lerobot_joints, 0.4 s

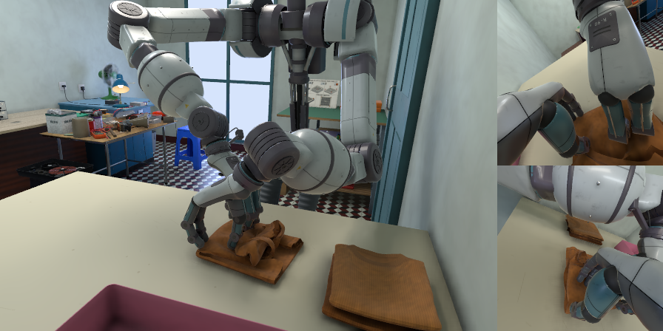R joints 98 21 -123 102 57 -23 33, 567 120 860, 0 -1 -100, 35 94 -1, 47, tips 22 25 153, 30 92 155, 6 92 155. L joints 37 15 -12 87 52 -91 -56, 686 135 861, 0 0 -100, -28 96 0, 47, tips 21 -24 153, 30 -92 155, 6 -92 154. Torso joints 552. Base. Camera 1207 520 1245, -82 -49 -31, -52 85 3
{"right_j1.pos": 98.5, "right_j2.pos": 21.1, "right_j3.pos": -123.4, "right_j4.pos": 101.6, "right_j5.pos": 57.2, "right_j6.pos": -23.2, "right_j7.pos": 33.1, "right_grip.pos": 39, "right_thumb_x.pos": 21.5, "right_thumb_y.pos": 24.6, "right_thumb_z.pos": 153.0, "right_index_x.pos": 30.1, "right_index_y.pos": 92.0, "right_index_z.pos": 154.7, "right_middle_x.pos": 5.9, "right_middle_y.pos": 91.8, "right_middle_z.pos": 154.5, "left_j1.pos": 36.8, "left_j2.pos": 14.7, "left_j3.pos": -11.9, "left_j4.pos": 87.5, "left_j5.pos": 51.6, "left_j6.pos": -90.5, "left_j7.pos": -55.9, "left_grip.pos": 40, "left_thumb_x.pos": 21.4, "left_thumb_y.pos": -24.1, "left_thumb_z.pos": 153.0, "left_index_x.pos": 29.8, "left_index_y.pos": -91.8, "left_index_z.pos": 154.6, "left_middle_x.pos": 5.5, "left_middle_y.pos": -92.0, "left_middle_z.pos": 154.4, "t1.pos": 552.1, "forward.pos": 0.0, "left.pos": 0.0, "turn_left.pos": 0.0}

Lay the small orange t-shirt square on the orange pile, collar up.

{"right_j1.pos": 97.8, "right_j2.pos": 21.0, "right_j3.pos": -123.3, "right_j4.pos": 101.2, "right_j5.pos": 56.6, "right_j6.pos": -23.1, "right_j7.pos": 33.1, "right_grip.pos": 40, "right_thumb_x.pos": 21.7, "right_thumb_y.pos": 24.4, "right_thumb_z.pos": 152.9, "right_index_x.pos": 30.1, "right_index_y.pos": 91.8, "right_index_z.pos": 155.2, "right_middle_x.pos": 5.8, "right_middle_y.pos": 92.7, "right_middle_z.pos": 154.1, "left_j1.pos": 36.5, "left_j2.pos": 14.6, "left_j3.pos": -12.1, "left_j4.pos": 86.9, "left_j5.pos": 51.4, "left_j6.pos": -89.8, "left_j7.pos": -56.4, "left_grip.pos": 40, "left_thumb_x.pos": 21.6, "left_thumb_y.pos": -24.0, "left_thumb_z.pos": 153.0, "left_index_x.pos": 29.7, "left_index_y.pos": -92.1, "left_index_z.pos": 154.4, "left_middle_x.pos": 5.5, "left_middle_y.pos": -92.2, "left_middle_z.pos": 154.0, "t1.pos": 552.0, "forward.pos": 0.0, "left.pos": 0.0, "turn_left.pos": 0.0}
